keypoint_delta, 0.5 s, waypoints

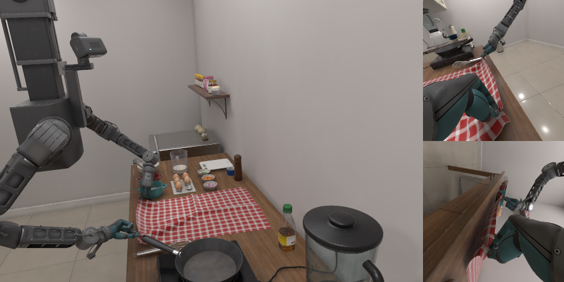R -372 765 1138, 89 41 20, -19 -8 98, 0, tips 15 39 125, 17 52 126, 6 45 63, -10 44 56. L -427 761 1479, -31 95 -7, -25 -1 97, 0, tips 14 -40 124, 16 -54 126, 6 -45 63, -10 -43 55. Base. Camera 827, -2 30 95, 100 5 0

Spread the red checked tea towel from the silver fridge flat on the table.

R468539493506487501506487501t505536481i508462477m500500500r500500500 L469535497t506465481i508535479m500501500r500500500
